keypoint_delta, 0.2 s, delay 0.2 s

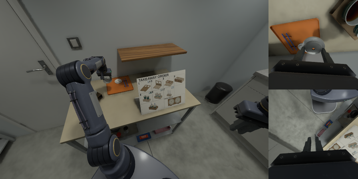R 393 347 137, 0 100 0, -87 0 49, 14. L -250 511 659, -1 94 34, -100 0 -5, 58. Base. Camera 665, 0 70 71, 100 0 0

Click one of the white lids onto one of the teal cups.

R500500500 L418496472484499478468501516 B500500500
